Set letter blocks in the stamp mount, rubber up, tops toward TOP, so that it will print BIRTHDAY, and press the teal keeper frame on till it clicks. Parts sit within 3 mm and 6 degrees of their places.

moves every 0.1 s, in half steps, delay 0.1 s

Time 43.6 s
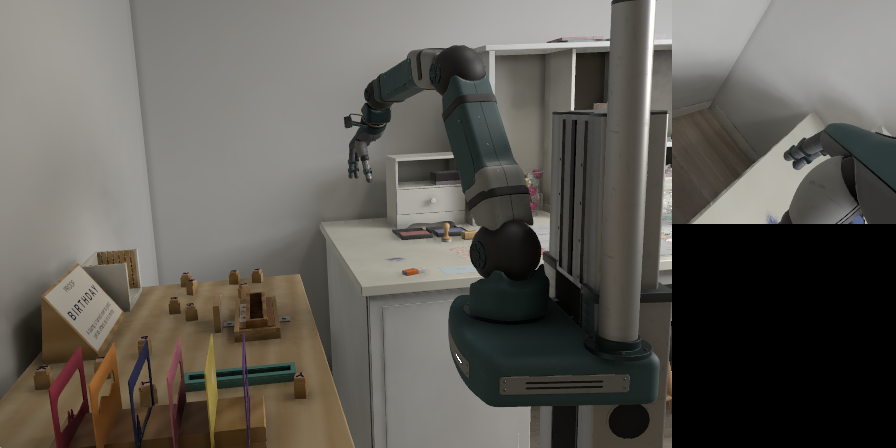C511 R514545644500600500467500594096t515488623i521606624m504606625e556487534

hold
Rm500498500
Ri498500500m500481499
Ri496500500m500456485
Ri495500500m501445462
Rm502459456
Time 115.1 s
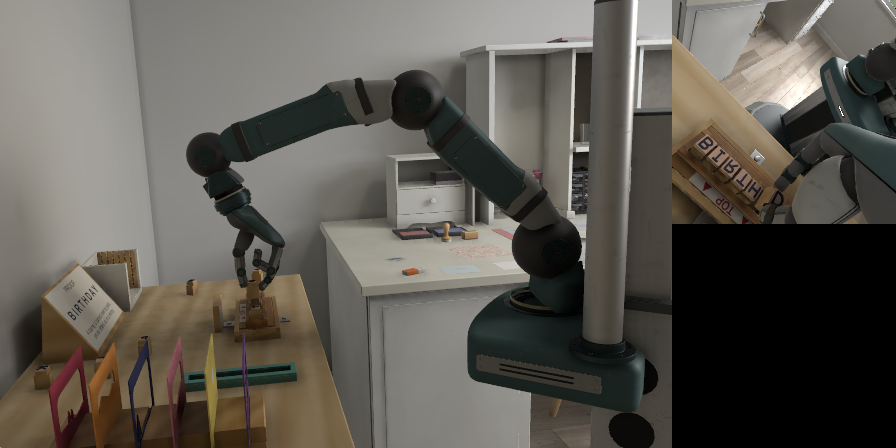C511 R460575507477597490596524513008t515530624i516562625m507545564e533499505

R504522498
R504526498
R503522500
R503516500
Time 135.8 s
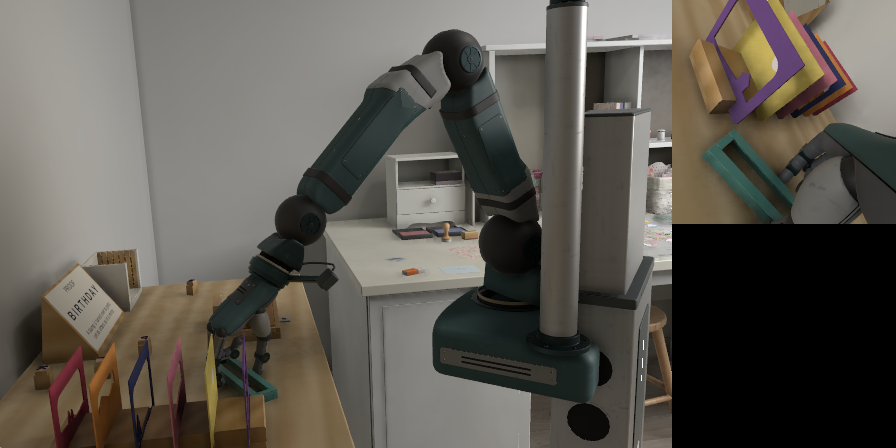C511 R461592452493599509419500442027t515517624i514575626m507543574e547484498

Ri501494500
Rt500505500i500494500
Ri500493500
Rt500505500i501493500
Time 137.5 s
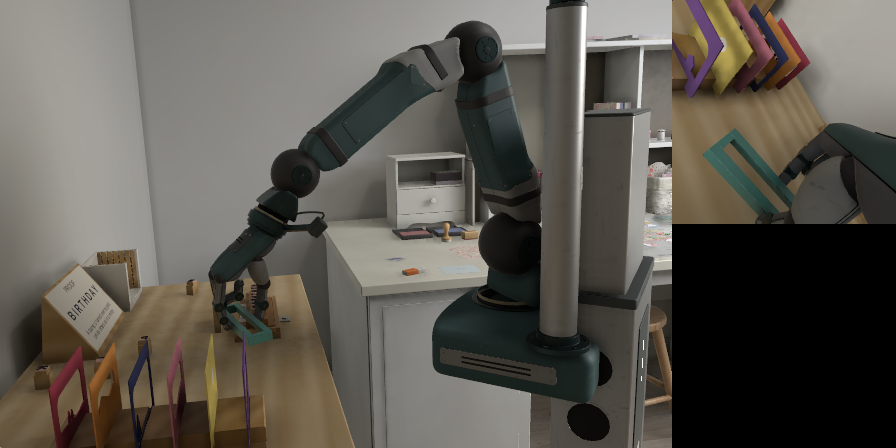C511 R460576474502599512410508457020t515522625i515570626m507544567e558480507

R491476598504522490500
R491478598503522491500
R491480598503522491500
R492486599503522491500
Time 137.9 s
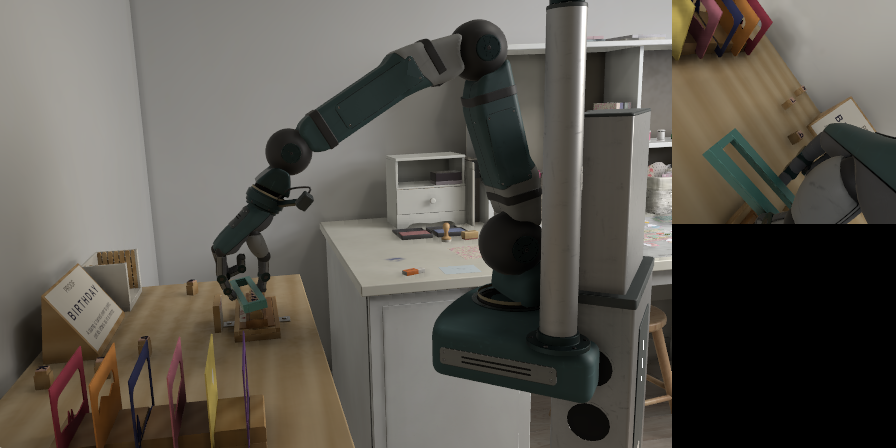C511 R459571493511599513405514471020t515522625i515570626m507544567e560480511

R492494594503522491500
R494506577501516493500
R496516554501512496500
R497522530
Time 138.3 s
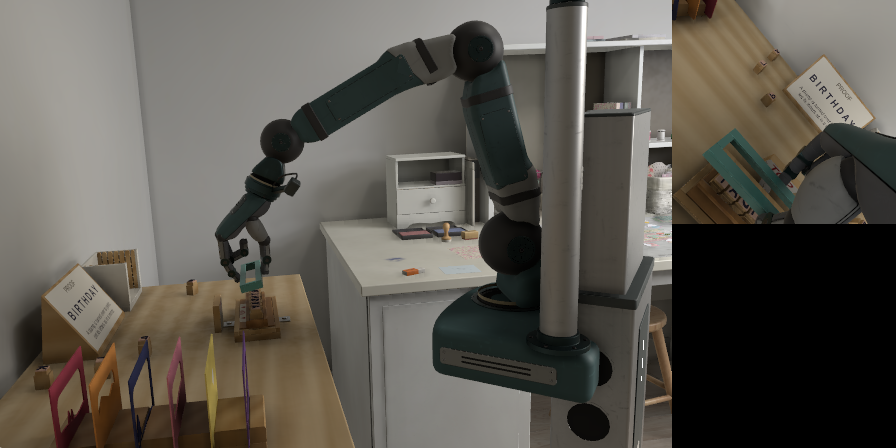C511 R458571510518598511403520485020t515522625i515570626m507544567e557480513

R499524513
R500520506
R500516503
R499512501
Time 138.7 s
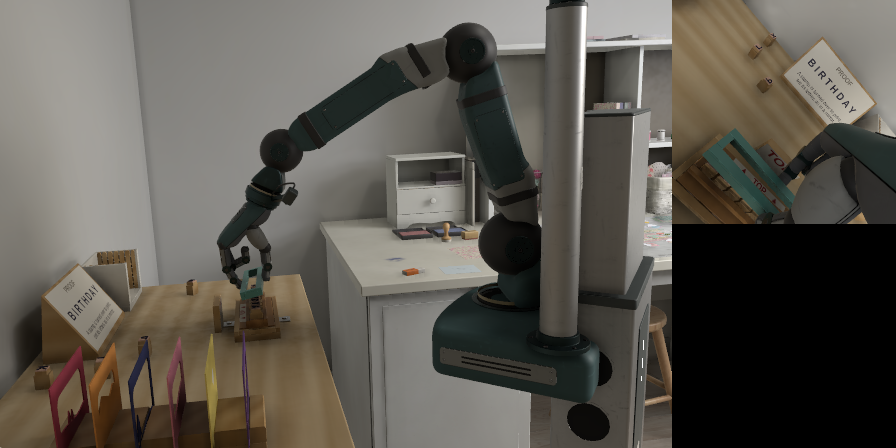C511 R458575512519598511403520486020t515522625i515570626m507544567e555480513

R500508500
hold
hold
hold
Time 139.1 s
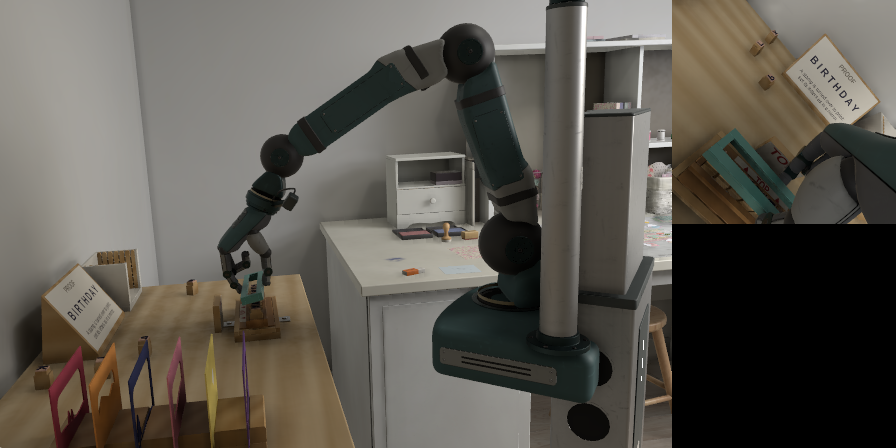C511 R458577512519598511403520486020t515522625i515570626m507544567e555481513

R501510499501496501500t501508498i501492498m500500499
R501518499503494503500t501510498i501490498m500500498
R500518497m500500497
R499512499
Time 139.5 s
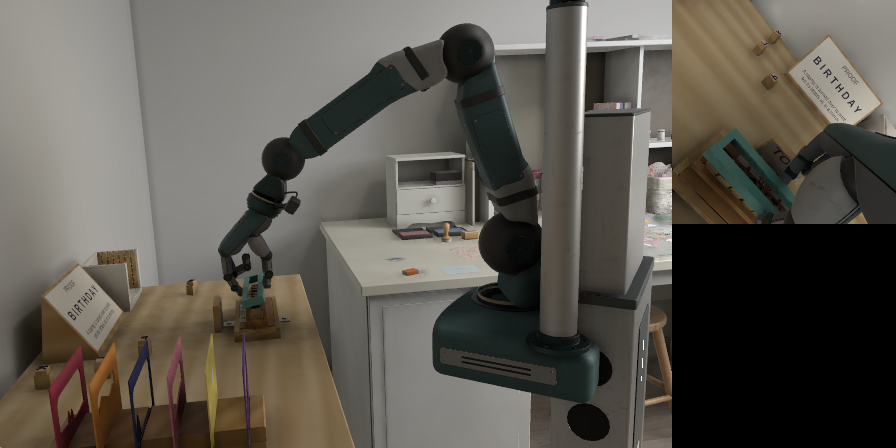C511 R458579512517598513403519484020t516522624i515569626m507544565e554481513

R497506500t501510498i502490498
R497504500m500501499
R497502500
R499504499
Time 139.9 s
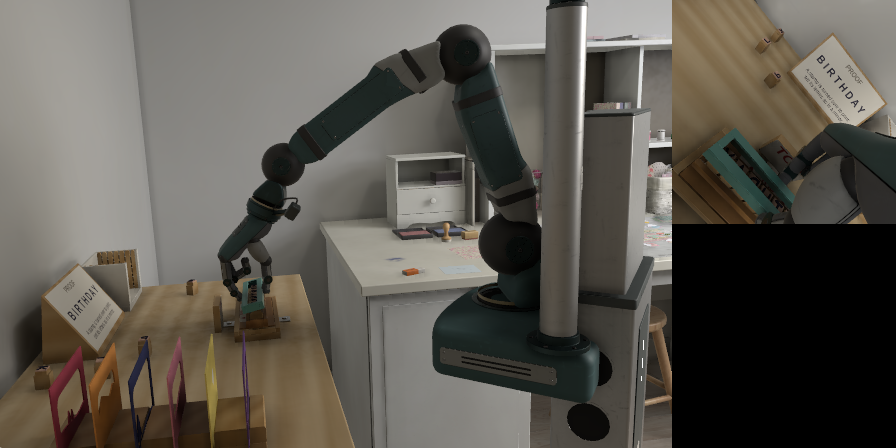C511 R457580512517598513403519484020t516523624i515569626m507545563e553481513

R500504500
R503504500
R504502501500500503500
R507500501500500506500
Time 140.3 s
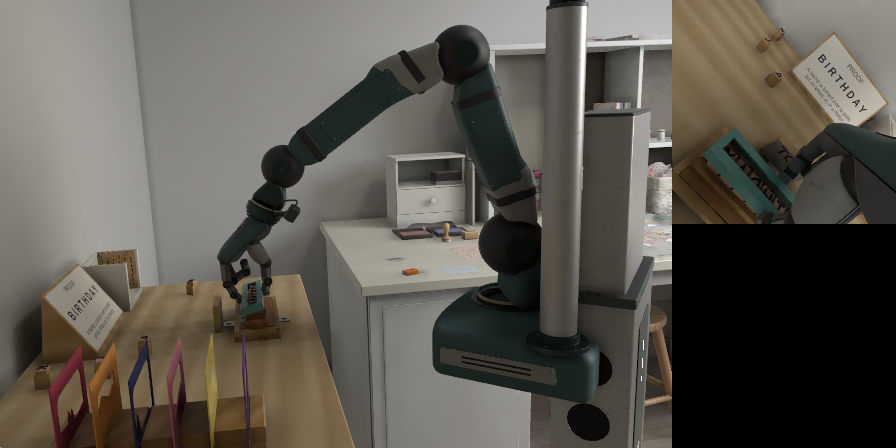C511 R458581512517598513403519484020t516523624i516570626m507545563e553481513

R510500501500500514500
R510500501501500520500
R508500500501500523500
R506502500501500523500
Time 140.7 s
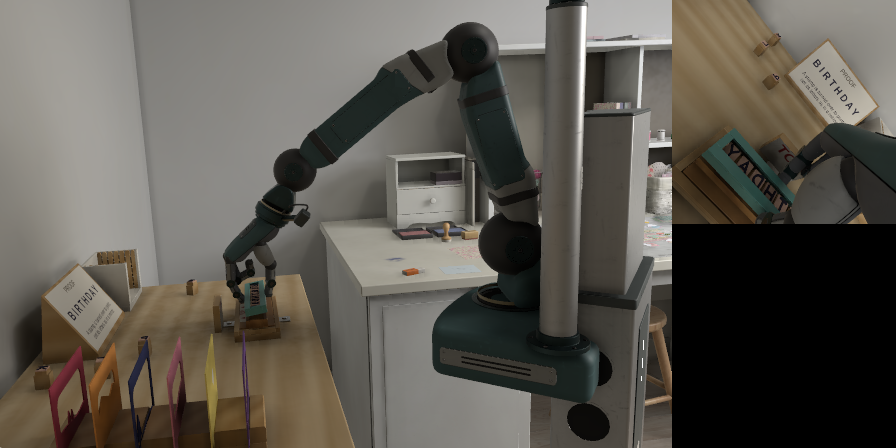C511 R459581512506599513402508484020t516523624i516570626m507545563e559480513

R503502500501500517500
R501502501500500508500
R500504500
R499506499
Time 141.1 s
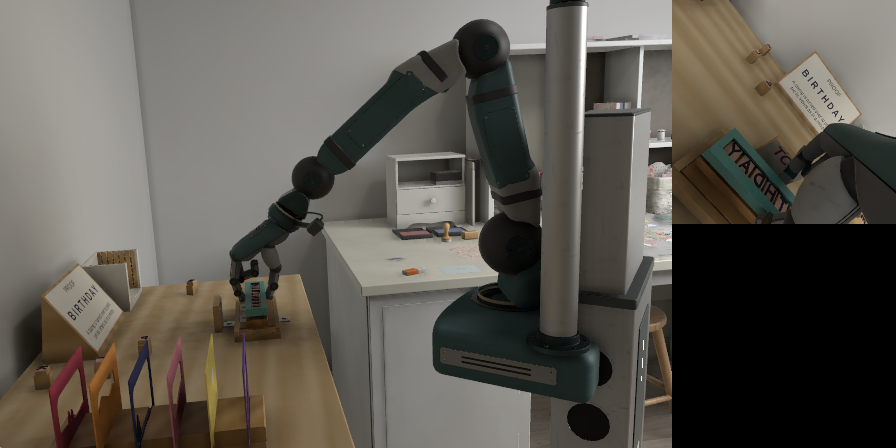C511 R459582512496599513401498484020t516523624i516570626m507545563e561479513

R499508499
R500506500
hold
hold
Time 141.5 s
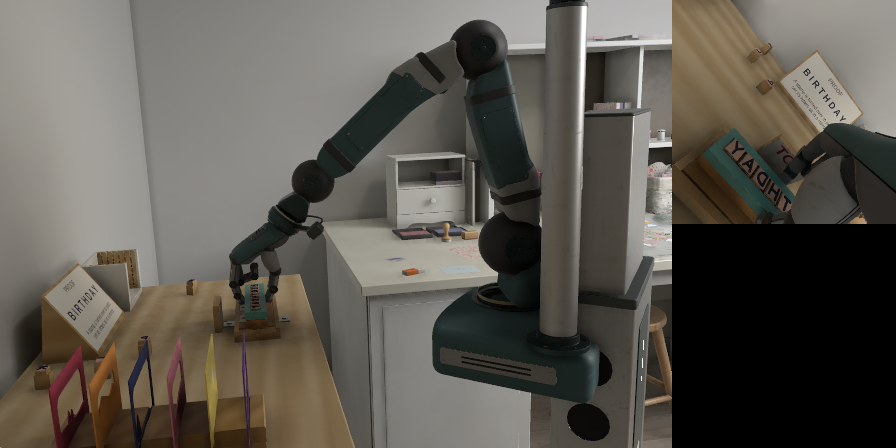C511 R459583512496599513401498484020t516523624i516570626m507545563e560479513

hold
Rt501505499i500495499
R500500500t500501500i500499500
Rt500498500i500502500
Rt500496500i501504500
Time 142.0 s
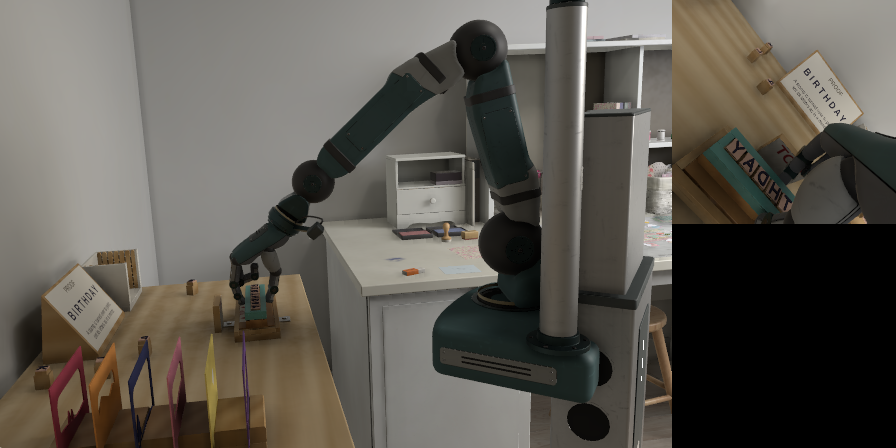C511 R459583512496599513401498484022t516521624i515571626m507545563e560479513

Rt500496500i500504500
Ri500504500m500500501
Rt499500500m500499505
Rt500501500i500501500m500500506
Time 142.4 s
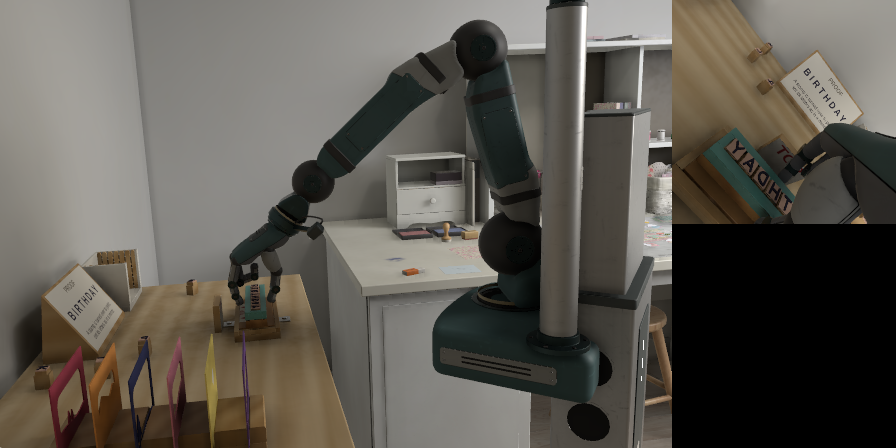C511 R459583512496599513401498484027t515518624i515576626m507545565e560479513

R500496500m499500506
R500488500i500499499m499499505
R500482500m500499504
R499482501498504496500m500499503
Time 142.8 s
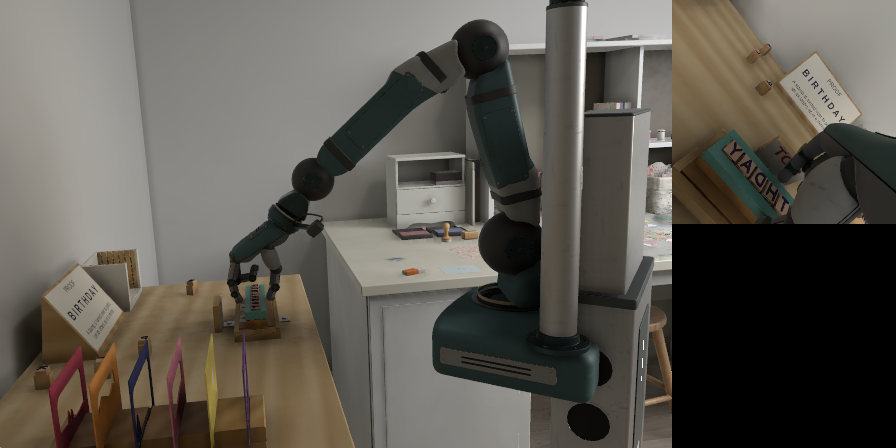C511 R459581512496599513401498484025t515519624i516575625m506544572e562479513

R499488501497504494500m500500502
R499494501
Rm500500501
hold
